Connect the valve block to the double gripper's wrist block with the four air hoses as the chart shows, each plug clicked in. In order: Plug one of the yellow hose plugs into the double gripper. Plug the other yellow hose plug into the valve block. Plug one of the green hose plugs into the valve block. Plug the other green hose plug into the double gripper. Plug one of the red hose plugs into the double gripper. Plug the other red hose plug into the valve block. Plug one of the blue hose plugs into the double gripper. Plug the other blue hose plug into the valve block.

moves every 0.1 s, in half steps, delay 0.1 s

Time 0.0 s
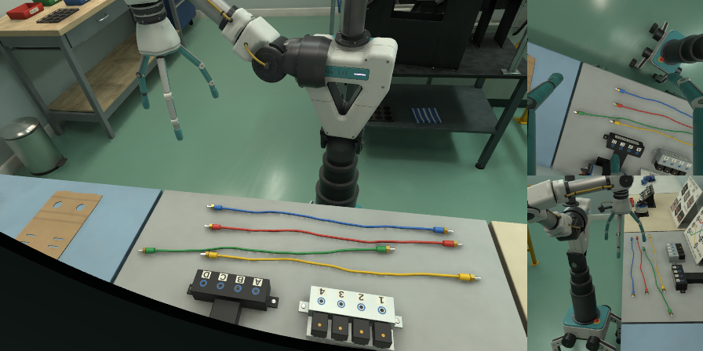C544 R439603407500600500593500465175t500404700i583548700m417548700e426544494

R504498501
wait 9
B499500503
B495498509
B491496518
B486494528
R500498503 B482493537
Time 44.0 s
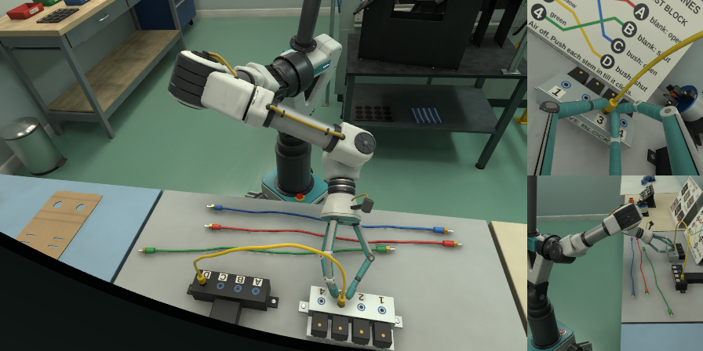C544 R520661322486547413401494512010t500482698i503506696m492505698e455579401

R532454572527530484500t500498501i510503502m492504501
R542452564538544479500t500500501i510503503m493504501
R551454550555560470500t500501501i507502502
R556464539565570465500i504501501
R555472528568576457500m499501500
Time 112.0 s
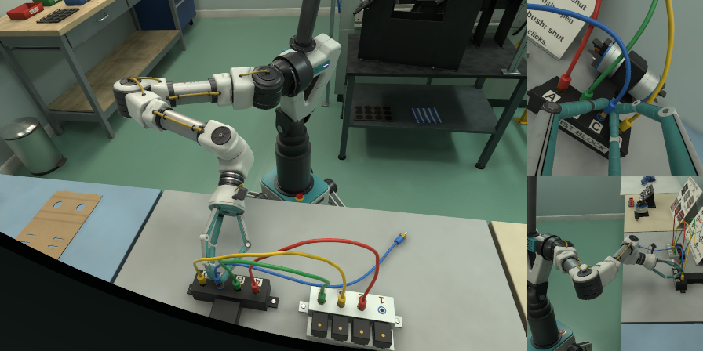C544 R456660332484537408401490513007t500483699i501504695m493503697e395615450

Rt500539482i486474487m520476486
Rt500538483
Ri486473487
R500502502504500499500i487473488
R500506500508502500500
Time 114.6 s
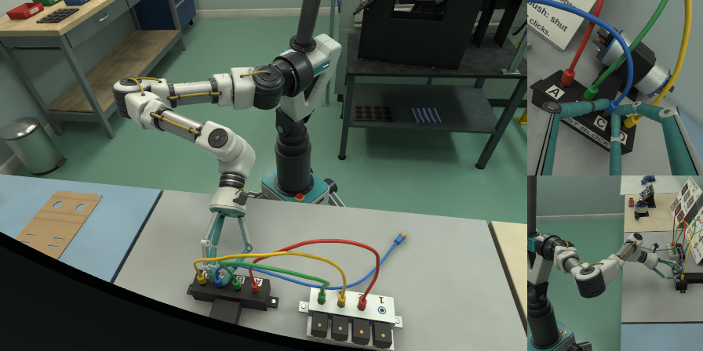C544 R457663332484546412401489513006t500484698i500505694m494505697e396614447

Rt500509497i493495497m509494496
R497492505t500499500i501500500m500501500
R498492508t500499500i501501500m499501500
R500492508t500499500i502501500m499501500e501486502
R500494508m500501500e506468501
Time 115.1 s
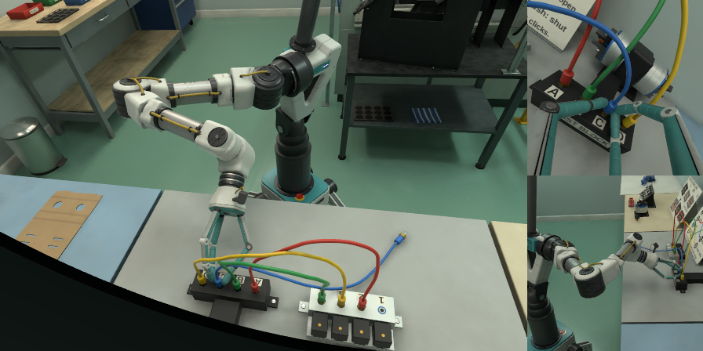C544 R456662333483545412401489513011t500481699i502507695m491505698e396614448

Re510450500
Rt500501499e515440500
Re517436496
Rt500502499e520436495
Re522434495
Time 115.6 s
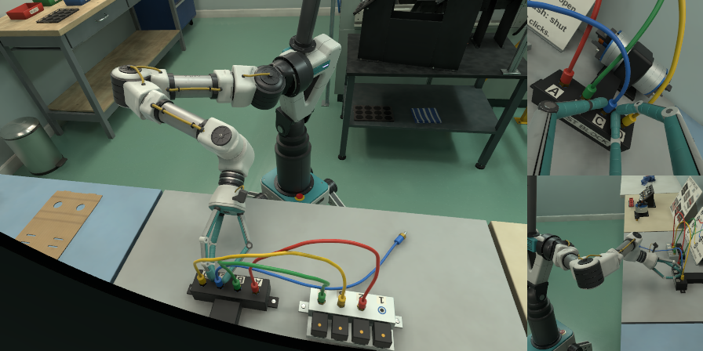C544 R456662333483545412401489513012t500480698i503507695m491506698e398606448

Re526434494
Re529432493
Ri501500500e531432491
R503494513t500501500m499501500e525440500
R505488528
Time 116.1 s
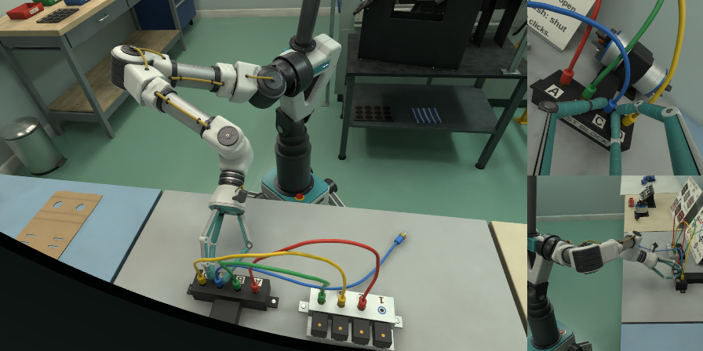C544 R456662333483545412401489513012t500480698i503507695m491506698e403593447

R515476547503500497500
R528464563506502491500t500499500i504502501m498501500
R551454566514508487500t500499501i509503503m494503501
R581450564523514481500i511503503m494503501e516484477
R610452548534520478500i509501503m495502501e535486424
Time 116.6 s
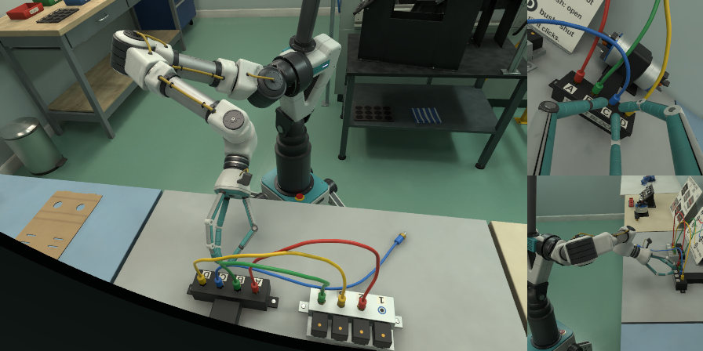C544 R461657343483549415401493515020t500480699i510509697m487509698e405585452

R630456533545524476500e551498379
R639464522553524476500i503500501e568510352
R634474517555524477500m499500500e575522348
R622480514555524479500e584510369
R614484514555524479500e595486394
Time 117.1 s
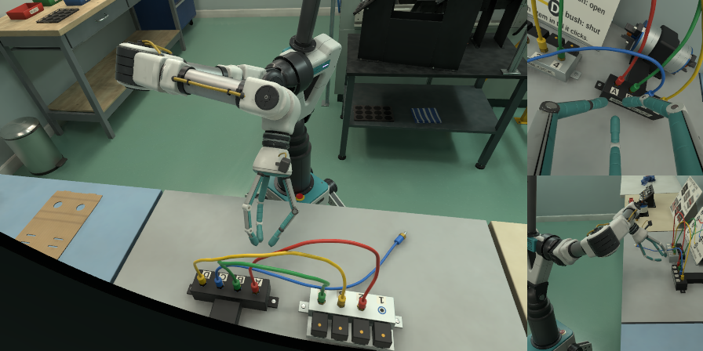C544 R485652349481575437405500530027t500480699i517510699m483510699e415584431

R623490512560528474500e609464412
R637494512565530469500
R652502509571534462500
R661510507573534456500
R663520508572536452500
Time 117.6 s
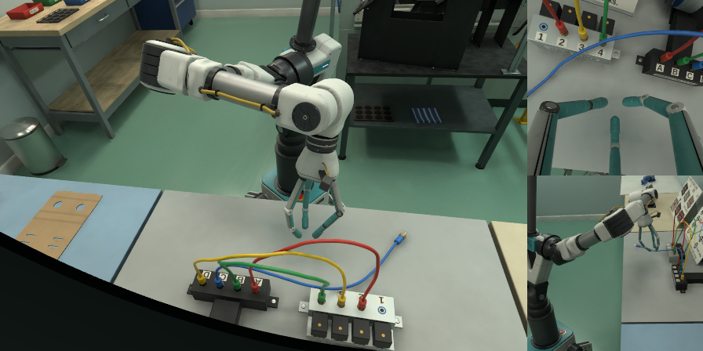C544 R510652354487597479413500549027t500480699i517510699m483510699e437577412

R662530510566536449500
R660540511560534451500
R656548512550530455500
R645552514538524464500
R629554514528518472500
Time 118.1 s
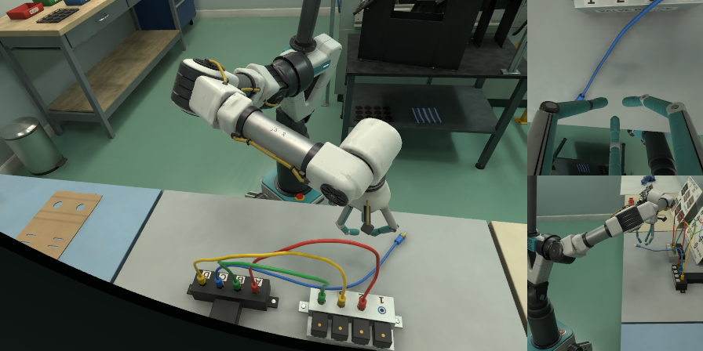C544 R544659359517596520426499567027t500480699i517510699m483510699e457582398

R601546515517512480500
R575536513
R545522509
hold
hold
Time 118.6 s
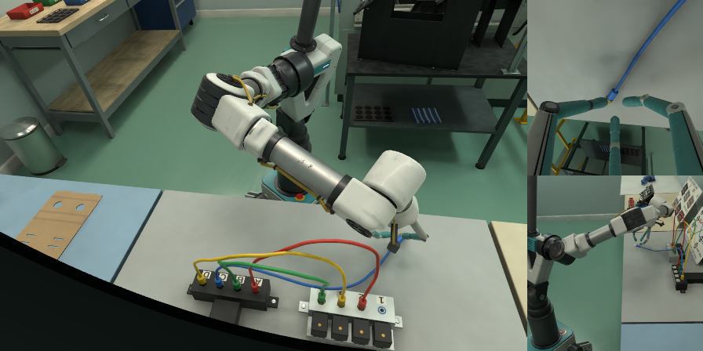C544 R562667361529591529430499572027t500480699i517510699m483510699e467588392

hold
hold
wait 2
R501504504i499500500m501500500
R502512507t500504499i493496498m507496498
R506526510500502500500t500500501i499500500m501500500
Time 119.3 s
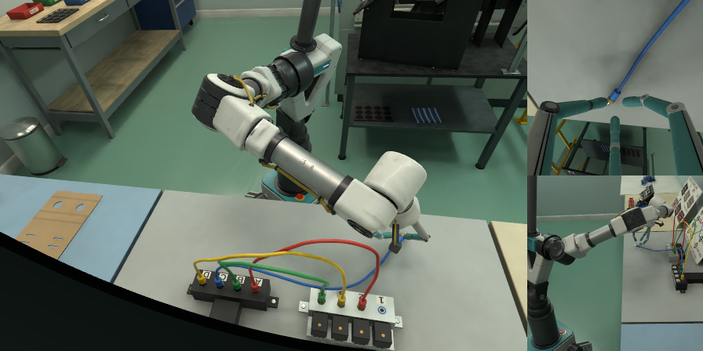C544 R563668361529591528431500572026t500480699i517510699m483510699e467588391

R507534512t500504499i495497499m505497499
R508536510t500498501i504502502m497502502
R504530507498502500500i503502501m497502501
R503526505
R501522504
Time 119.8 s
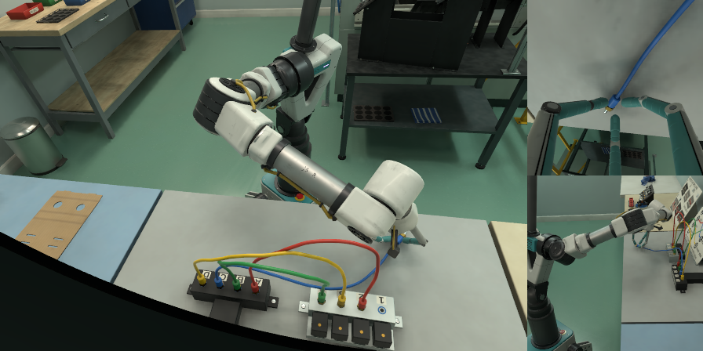C544 R564674362530591528431500573025t500481700i516509700m484509700e467590391

R501518504
R500514502
hold
Ri506501503
Rt500505500i502499503m504497500
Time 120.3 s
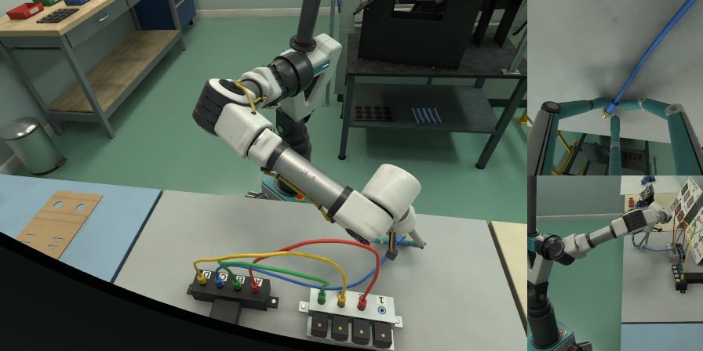C544 R564676362530591527432501573022t500480700i511509697m483510699e467591390

R501506504i502498503
Rt500506500i502498503m504497500
Rt500502499i504499502m502499499
Rt500508497i497495499m509495497
Rt500515494i490491495m516490493
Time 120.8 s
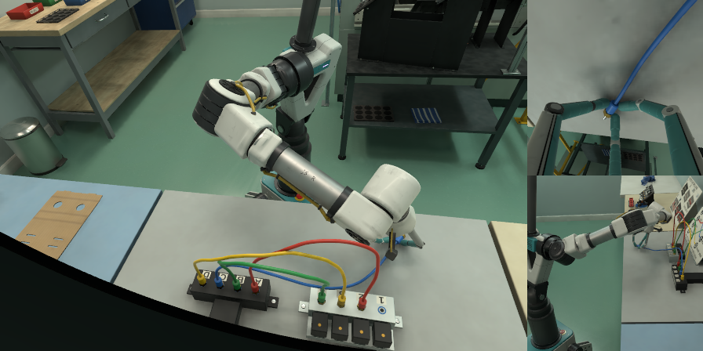C544 R564677362530591527432501573016t500483700i508508697m487508699e467591390

Rt500518493i486488493m518488492
Rt500517494m511489494
R499500504i488487494m508489496
R499498504i489486494m507488496
R499492504e503510495
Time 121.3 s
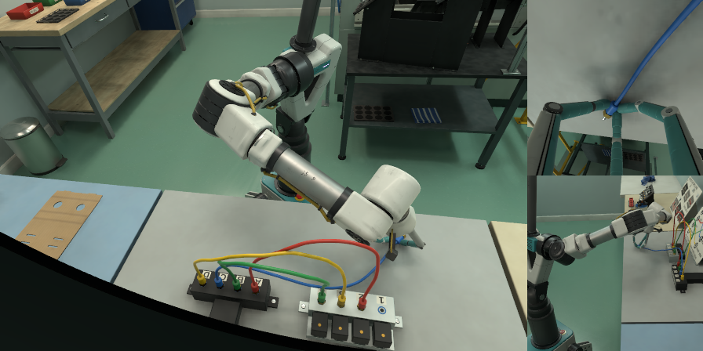C544 R564677362530591527432501573009t500485698i505507696m494507697e467591390

R499486504
R501476504t500514496i494487496m504490497
R501462504t500512497i497489498m501492499
R501462504i498489497m500492499
Rt500515495
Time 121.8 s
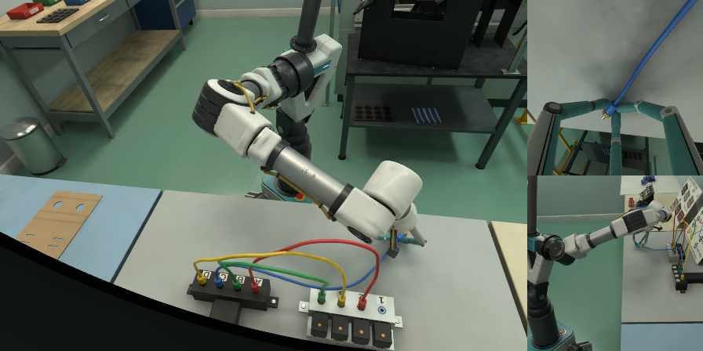C544 R564674362530591527432501573009t500484699i505506697m493505697e467591390

hold
R500492502
hold
Ri498489497m499492499
hold
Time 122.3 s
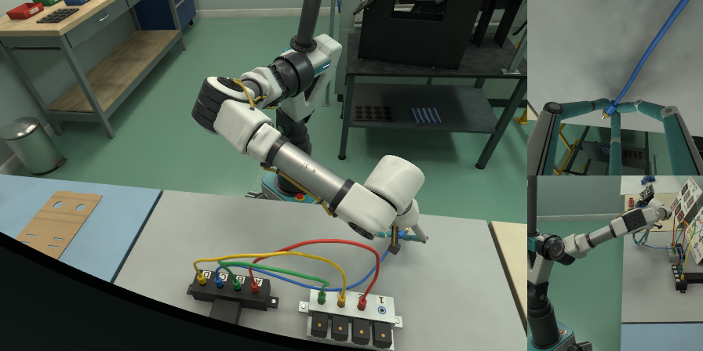C544 R564671362530591527432501573009t500484699i505506696m493505698e467590391

R498492501497498503500t501522492i491483494m507487496
R495482497492494508500t501527489i484479489m514483492
R488466489481488518500t501528489
R481450479468482529500t501529488
R473438468455476540500i486479489m513483492e555436526
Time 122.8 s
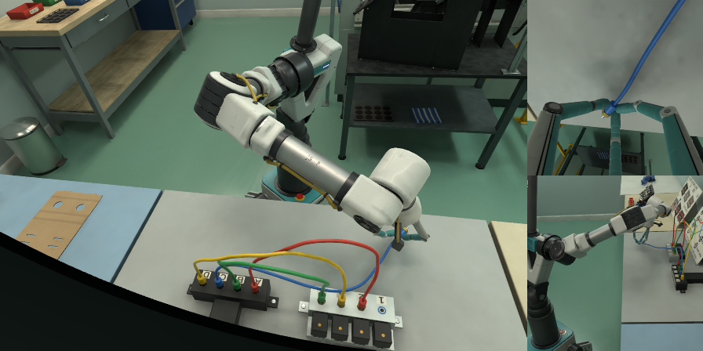C544 R562669361524594524429501570008t500484699i503506696m493505697e468587392

R469432466445474548500e555442526
R468436463438472550500t501532486i483476487m516480490e548456520
R468446461432470551500t501535484i479474484m520478487e538472514
R469456459428470548500t501536484i476472482m523476485e527482509
R469466459425470545500t501535484e514496501
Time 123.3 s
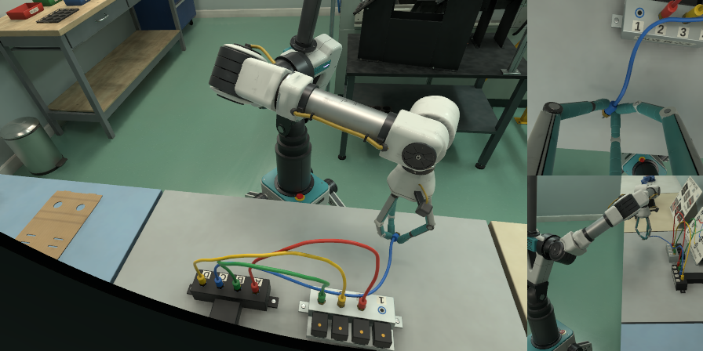C544 R555659352496600492418501557007t500484699i503506696m493505697e477576397

R469474457423468543500e504510493
R467482452422466538500i478472482m522477485e492516490
R466490446421464534500e481526485
R464496437421462528500i480472483m522477486e470524488
R464504431426462523500
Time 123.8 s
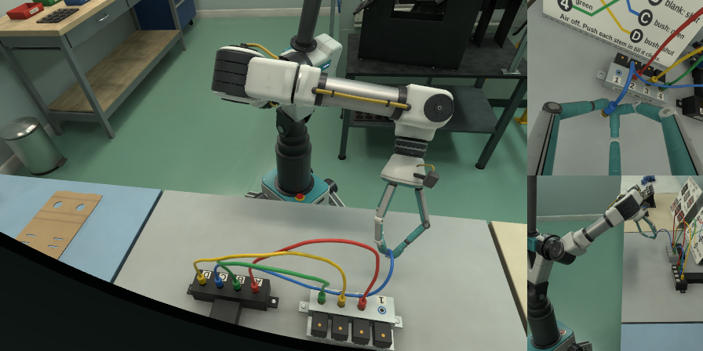C544 R546654338477575438406500535007t500484699i501505695m493504697e477577396

R464510423436464517500t501533486i484473486m517480489
R468514422450468512500t501526490i492478491m508484494
R471520425465478508500i492478492
R479520437478486505500t501527489
R485516455t501531488i492479492
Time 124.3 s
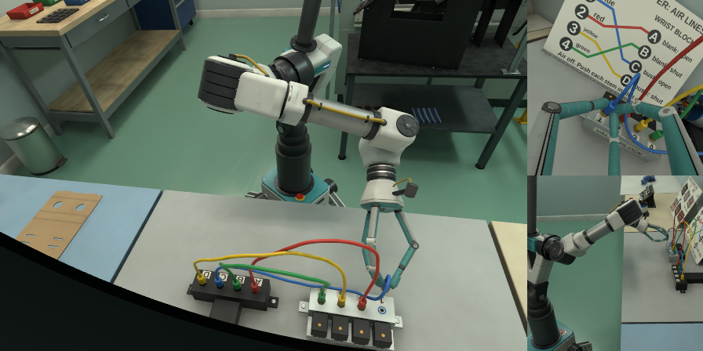C544 R540655321487545412401500514007t500482699i502504695m492503697e470580395

R491508471
hold
R497500495498500500500
hold
hold
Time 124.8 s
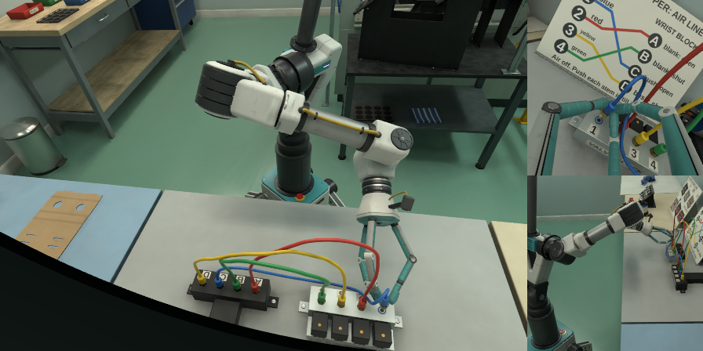C544 R539656316489542410401500512007t500483699i502504695m492503697e469583394

hold
hold
R503500503503500503500
R503502503506500508500
R506504501509500513500
R506506501511500515500
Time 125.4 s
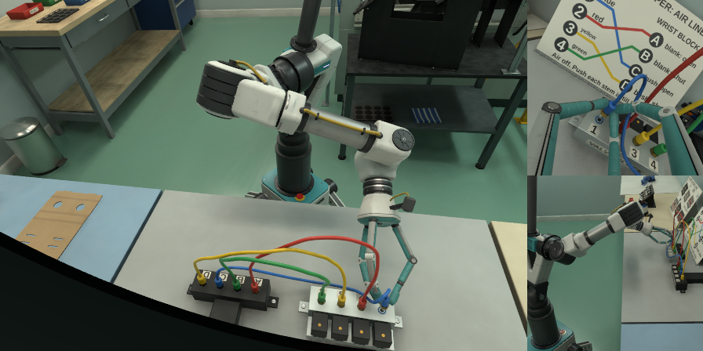C544 R539657316488543411401498512007t500483699i502504695m492503697e470582394

R506508501507500512500
R503510503
R501510502
R500506502
R500504502
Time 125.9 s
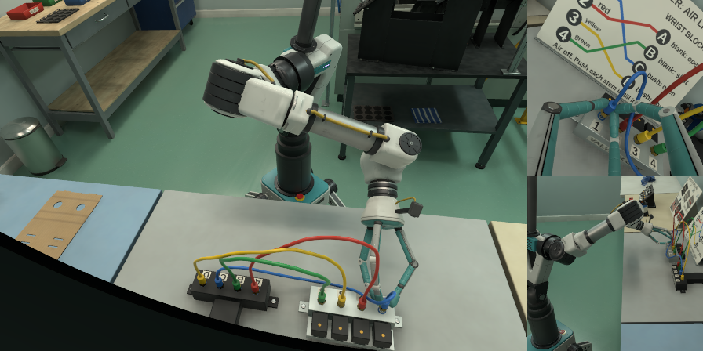C544 R540659316485546413401491512007t500483699i502504695m492503697e473582394

hold
Rt500534486i489477490m512481492
Rt500537484i485474487m516479490
Rt500538483i482472485m519477488
hold
Ri483472485
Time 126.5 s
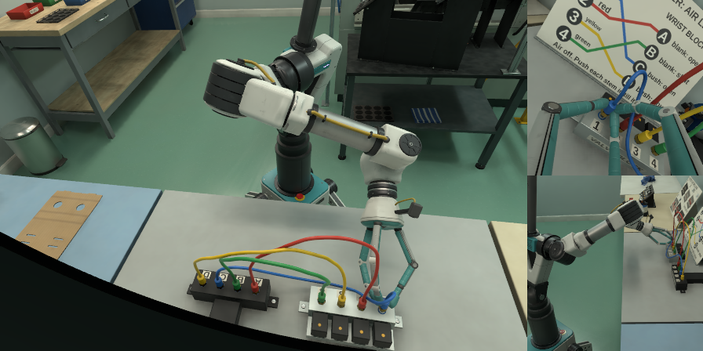C544 R540660316485546412401491512007t500483699i502504695m492503697e474582394

R500504502m518477488
R500508502502500499500
R498514501
R496520501i484471485m517477489
R493524502e492520490
R493522502
R495522503m515477490
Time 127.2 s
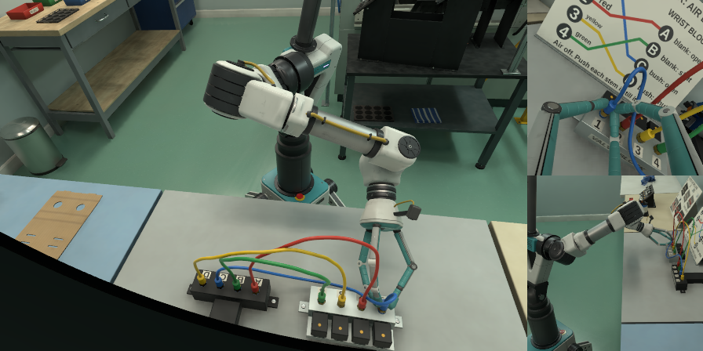C544 R540661316485546413401492512006t500483699i502504695m493503697e473583393

R496522501
R498524500
R498524500t500536485i471482482m533482480
R498524500
R498520500
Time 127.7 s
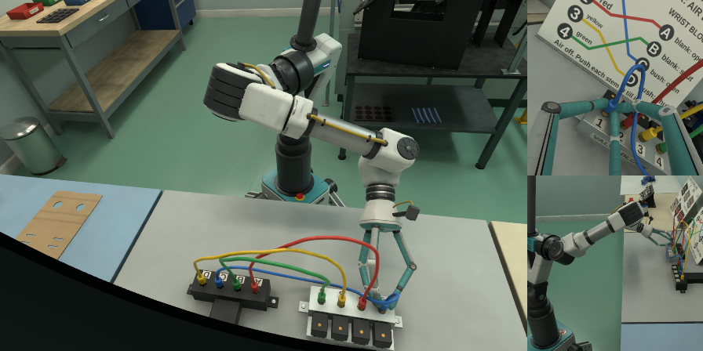C544 R540663316486546412401492512006t500483699i502504695m495503697e473584392

hold
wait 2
Ri471479482
hold
R496508501
R496500501
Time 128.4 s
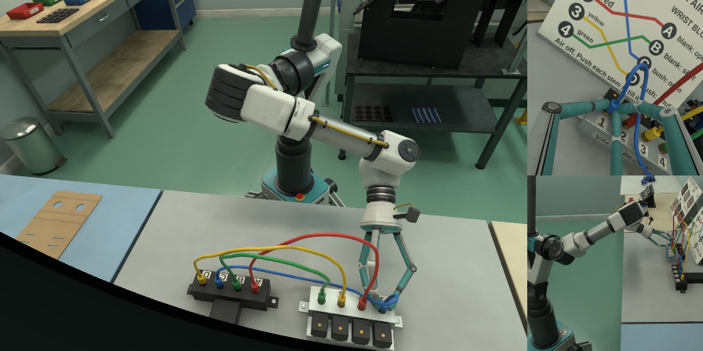C544 R540663316486546412401492512006t500484698i503506695m496505697e474585392

R496494501
R496490501
hold
R497490503
R497492503
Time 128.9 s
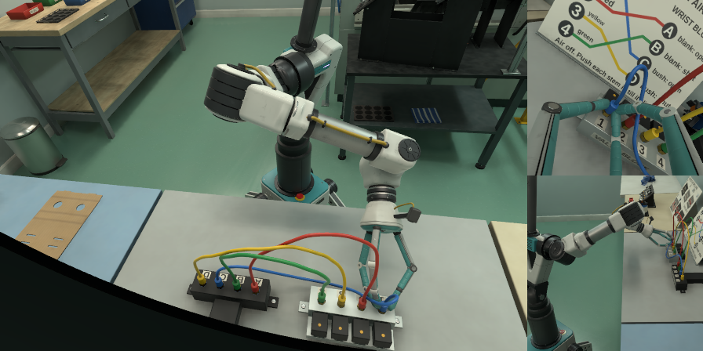C544 R540663316486547413401491512006t500484698i501506695m495505697e473584392

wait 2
Rt500523492i482486490m522486488
R497494503t500505498i496497498m505497498
R499494506t500499500i501500500m499500500
R500492510t500499500i501501500m499501500
R501488521t500499500i502501500m499501500
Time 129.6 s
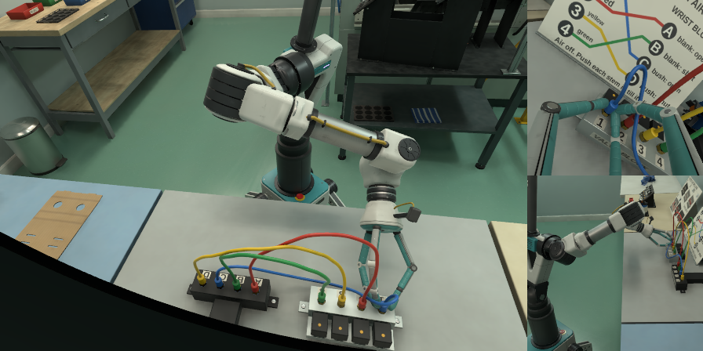C544 R540663316485547413401491512009t500482699i502506695m493505697e473584393

R503480536t500501500i500500499m501500500
R506470557502500499500t500499499i502501500m499501500
R510462575507500498500t500498500i505502501m496503500
R513448590514500495500t500491500i515506503m488507501
R515434597520502493500t500487501i519508503m484509501
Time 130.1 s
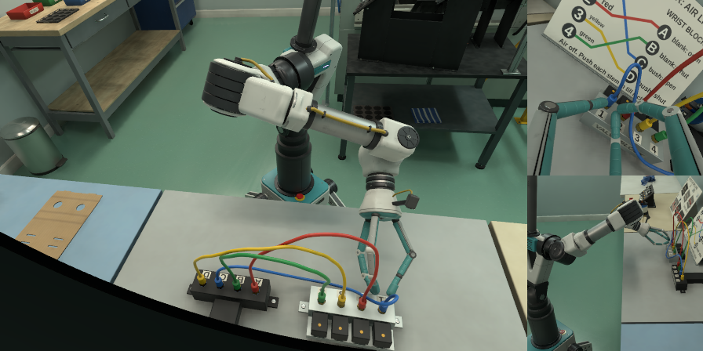C544 R540659323486548414401492512015t500480698i505508695m491506698e472581394

R516420599530502489500t500490501i516506503m487507502e461478523
R515414595536502486500t500497501m492504501
R515416586538502487500i504501501
R514424576534502486500
R512438559527500490500
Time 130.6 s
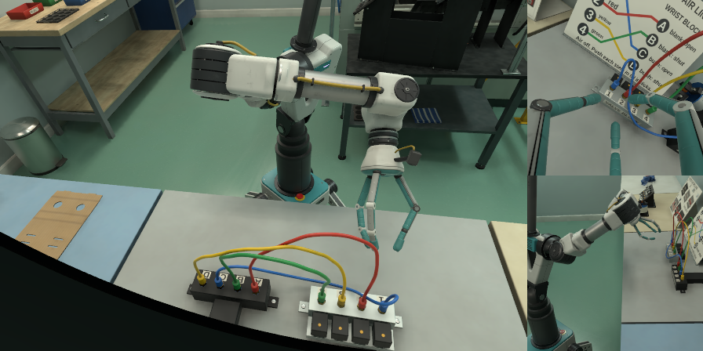C544 R543646342489564424401497512049t500468700i526515699m473516700e466575400

R508454543520500493500i501500500
R506472526
R502486515507500498500
hold
R501496504
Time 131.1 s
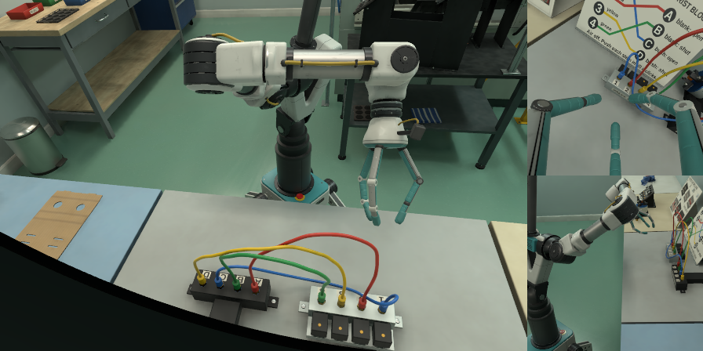C544 R545639350492574433401500512050t500469700i527516700m473516700e463573402

hold
hold
hold
hold
hold
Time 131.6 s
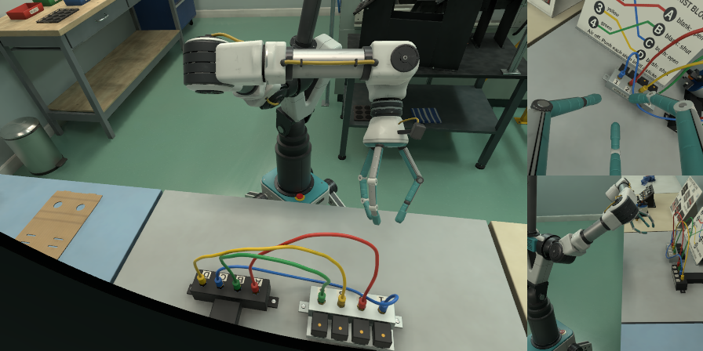C544 R545638350492575434401500512050t500469700i527516700m473516700e463573402

hold
hold
hold
